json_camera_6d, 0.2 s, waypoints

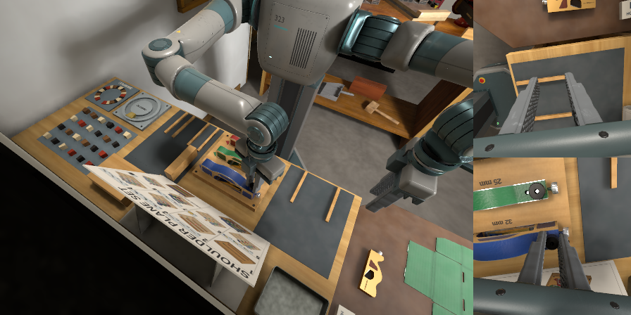R 50 83 635, -3 58 81, 65 63 -42, 19. L 347 104 530, -4 58 81, -53 68 -51, 40. Base. Camera 649, 3 -58 -81
{"right": {"position": [0.050, 0.083, 0.635], "rotation": [0.757, -0.518, 0.399, 0.653, 0.630, -0.420], "gripper": 0.019}, "left": {"position": [0.347, 0.104, 0.530], "rotation": [0.849, 0.448, -0.281, -0.528, 0.681, -0.508], "gripper": 0.040}, "base": [0.000, 0.000, 0.000]}

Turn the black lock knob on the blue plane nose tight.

{"right": {"position": [0.050, 0.084, 0.634], "rotation": [0.995, -0.056, 0.080, 0.092, 0.814, -0.573], "gripper": 0.000}, "left": {"position": [0.347, 0.104, 0.530], "rotation": [0.849, 0.447, -0.281, -0.527, 0.683, -0.506], "gripper": 0.040}, "base": [0.001, 0.000, -0.001]}
